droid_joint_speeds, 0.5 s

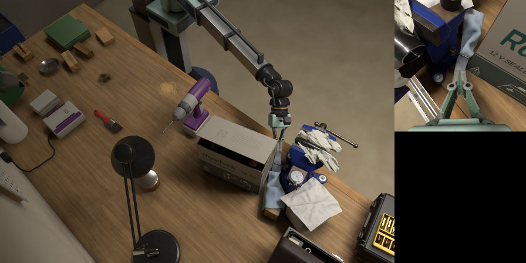R joints 16 92 203 203 -31 -53 32, 990 -371 68, 48 -57 -66, -66 -74 16, 0. Torso joints 650. Camera 1265 -960 1225, -42 32 -85, 72 69 -9

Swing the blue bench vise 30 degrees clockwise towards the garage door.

[-0.11, -0.04, -0.041, -0.041, -0.18, 0.13, -0.49, 1.00, 0.000]
